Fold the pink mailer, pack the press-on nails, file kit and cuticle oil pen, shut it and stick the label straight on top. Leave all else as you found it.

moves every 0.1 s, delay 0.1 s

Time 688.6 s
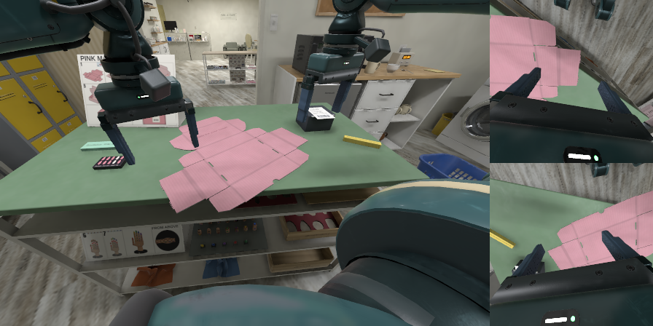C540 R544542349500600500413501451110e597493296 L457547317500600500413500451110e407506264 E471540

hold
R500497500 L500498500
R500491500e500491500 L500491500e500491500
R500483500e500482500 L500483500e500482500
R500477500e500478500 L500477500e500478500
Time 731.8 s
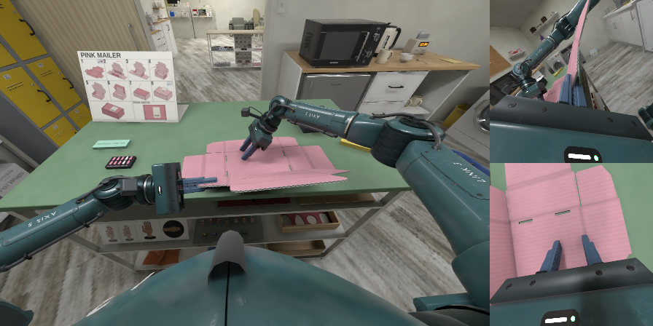C546 R495604365444582492485500599039e575549315 L481574309599499513510572431002e374573249 E496545

R500505498
R499498496 L499501499
R497496484500501500500 L490502494
R494495473500501502500e519493495 L480502487499501500500
R493496468500501502500 L475501484
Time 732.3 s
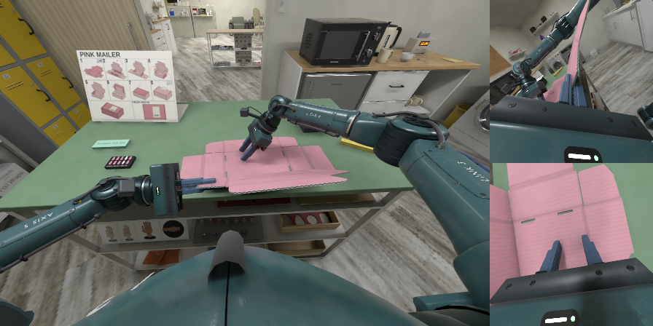C546 R495603360444583492486500599040e580547313 L478574307599499513510572431002e372570244 E496545

R493497468500502502500 L475501484500501501500
R494498468 L475501483500501501500
R494498468499501502500 L476501483
R493498468499501502500 L476500484500501500500
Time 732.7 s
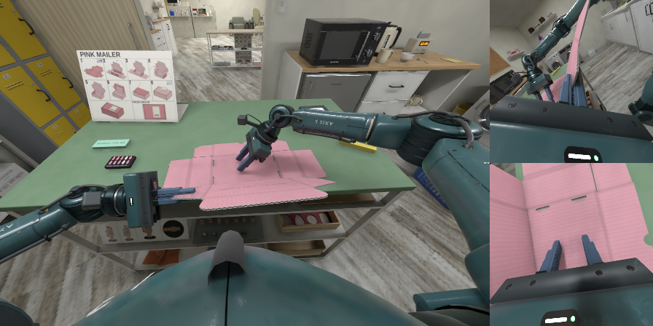C546 R492601346442581493488500599040e587545311 L467574300599499511508572431002e366560234 E496545

R493498468499501502500 L475500484500501500500
R493498468500501502500 L475500484499501500500
R494498470500501502500 L478501486500501500500
R497499482 L487501491
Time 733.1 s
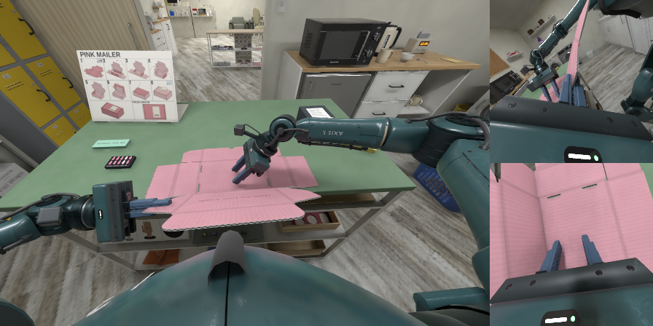C546 R488600331439579495491500600040e591544309 L455574292600499510507572431002e364544229 E496545

R499500494 L495500497
L499500500499500500500
hold
R500501500500500500490 L501501500500500500540
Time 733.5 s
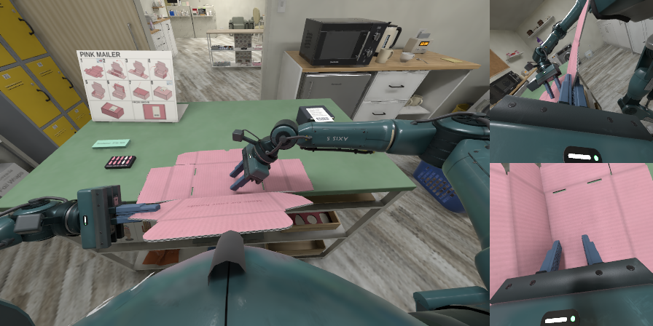C546 R488600329439579494491500600040e592544308 L454574291600499510507572431002e363542229 E496545

R500501500 L500501500500500500540
L500501500499500500540
L500500500500500500540
L500500500500500500539
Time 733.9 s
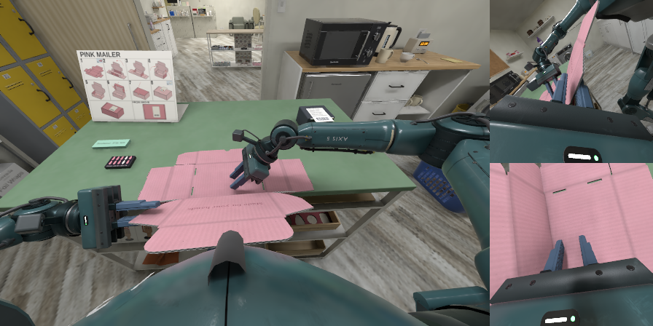C546 R488600329439579494491500600030e591544308 L454574291600499510507572431030e363542229 E496545

hold
hold
hold
hold
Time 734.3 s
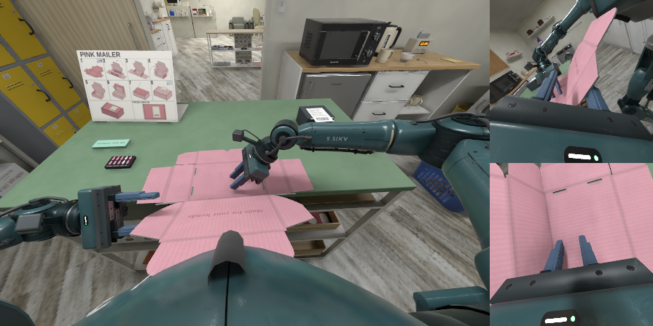C546 R488600329439579494491500600030e591544308 L454574291600499510507572431060e363542229 E496545

hold
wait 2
L498500500
L487500499
L476501498
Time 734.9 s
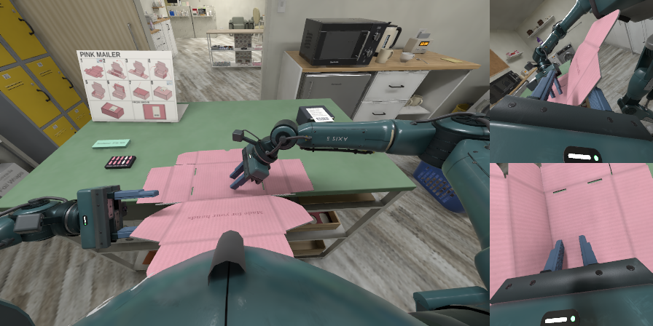C546 R488600329439579494491500600030e591544308 L452574291600499510507572431060e363539229 E496545

R501503501 L474501498e500482496
R502506503500499500500 L477500498e500492492
R502507504 L481499500499500501500e500496491
R501507502 L488499513491498506500e501498498
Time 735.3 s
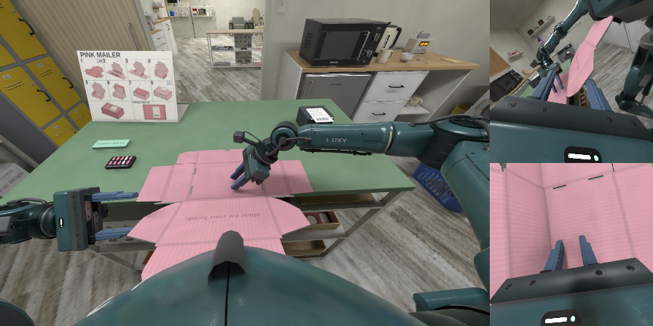C546 R489602330439579494490500599030e591545308 L441574290600500510507571430060e363534226 E496545

R500507500 L495498527482496511500e499502501
R500507500 L497498534478494514500
R500508501 L497497535478493514500
R500511501 L496498535478493514500
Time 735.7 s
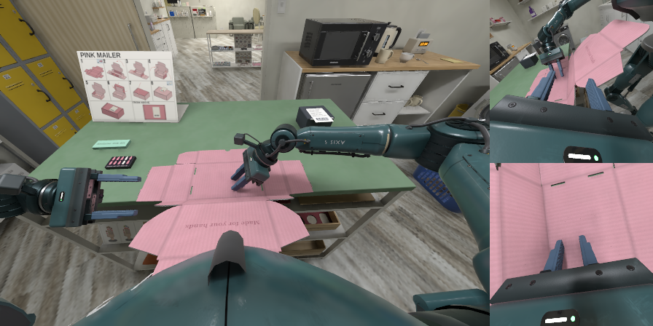C546 R489604330438579494490500599030e591546309 L439574304596522514502548412060e363538229 E496545

R500514501 L496497535478493514500
L495497535478492514500
L495498535478492514500
R500515500 L496499535478492514500
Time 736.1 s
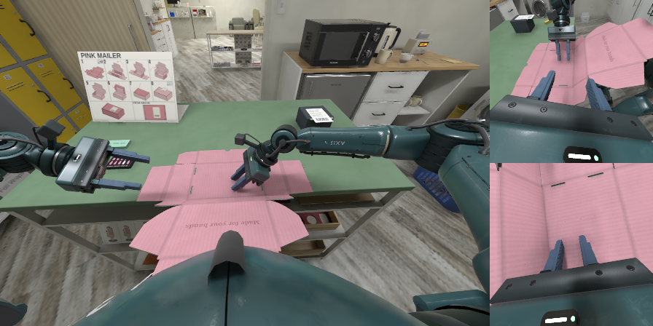C546 R489604331438578494490500599030e591547309 L437572318588546513505518402060e365550241 E496545

L499501536480493516500
L508508540487495519500
L517516543494498521500
L521521544498499522500
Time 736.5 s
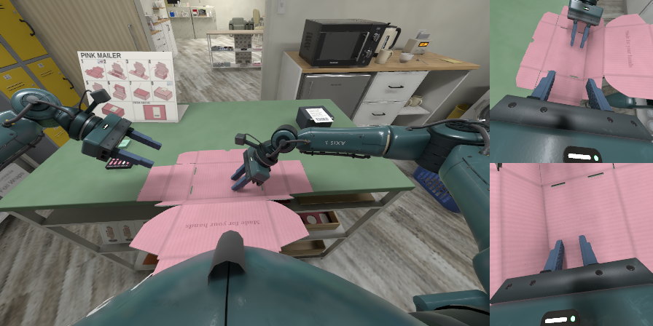C546 R489604331438578494490500599030e592547309 L441575335571570506510499400060e373556265 E496545

L521521545498499522500
L521520545498500522500
L521520544498500522500
L524522539498500521500
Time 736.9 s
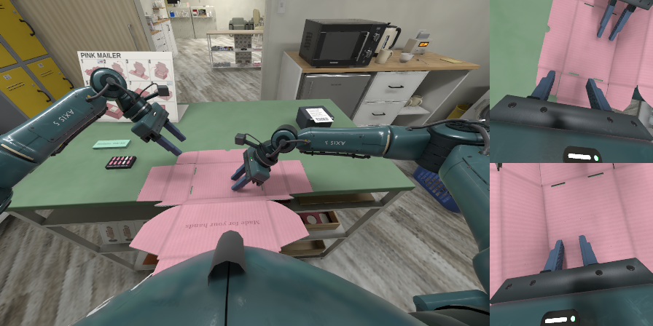C546 R489604331438578494490500599030e592547309 L450583354545589503510499401060e391553289 E496545

L528525534497500521500
L532527528496501520500
L534528523495501518500
L530525518495501515500
